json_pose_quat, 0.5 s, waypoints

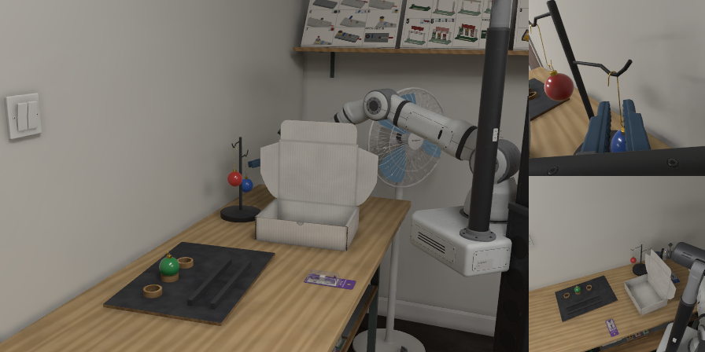R 626 544 164, -22 97 -12, 97 21 -12, 12. Base. Camera -1229 1124 612, 92 -31 -25, -32 -95 1
{"arm": {"position": [0.626, 0.544, 0.164], "rotation": [0.543, -0.500, -0.556, -0.382], "gripper": 0.012}, "base": [0.000, 0.000, 0.000]}

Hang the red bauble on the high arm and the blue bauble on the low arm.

{"arm": {"position": [0.589, 0.472, 0.158], "rotation": [0.526, -0.523, -0.530, -0.410], "gripper": 0.050}}
